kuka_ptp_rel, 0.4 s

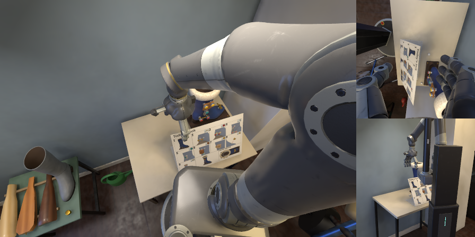R joints 1 -1 35 135 -14 54 -7, 348 192 404, 1 -1 -100, 90 44 0, 120, tips 0 -73 176, 30 70 178, 0 70 178, -30 70 178. Torso joints 891. Base. Head 5 59. Camera 8 163 1005, 51 4 -86, 9 -100 0

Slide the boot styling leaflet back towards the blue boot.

PTP_REL {A1 -0.63, A2 0.09, A3 0.70, A4 -0.24, A5 -0.14, A6 0.20, A7 1.33}
GRIP(120.6)
